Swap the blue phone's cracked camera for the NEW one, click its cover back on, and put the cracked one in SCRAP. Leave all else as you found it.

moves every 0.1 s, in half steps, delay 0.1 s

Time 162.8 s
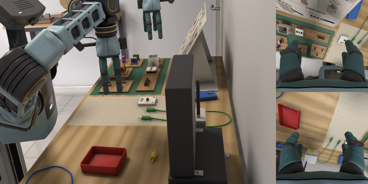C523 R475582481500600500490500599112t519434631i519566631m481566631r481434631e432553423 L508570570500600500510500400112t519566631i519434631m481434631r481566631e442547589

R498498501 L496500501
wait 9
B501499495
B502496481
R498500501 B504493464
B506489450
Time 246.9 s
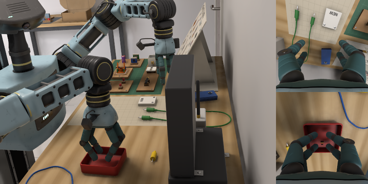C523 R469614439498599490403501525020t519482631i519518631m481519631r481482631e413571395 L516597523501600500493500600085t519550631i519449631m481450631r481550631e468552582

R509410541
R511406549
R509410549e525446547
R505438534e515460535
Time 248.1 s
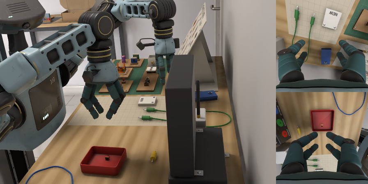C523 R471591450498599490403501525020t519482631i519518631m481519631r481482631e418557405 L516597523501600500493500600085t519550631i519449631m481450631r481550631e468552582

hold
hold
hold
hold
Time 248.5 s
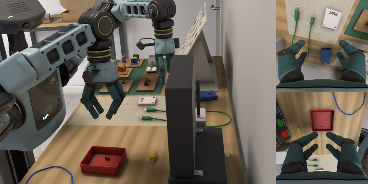C523 R471591450498599490403501525020t519482631i519518631m481519631r481482631e418557405 L516597523501600500493500600085t519550631i519449631m481450631r481550631e468552582

done
